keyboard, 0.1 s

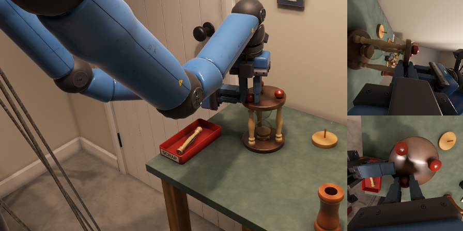R 139 550 954, 0 100 0, 93 0 -36, 24. L 126 572 1001, 90 0 -44, 0 -100 0, 13. Base. Camera 718, -6 52 85, 99 12 0

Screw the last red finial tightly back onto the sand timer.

R> z15 L> x13
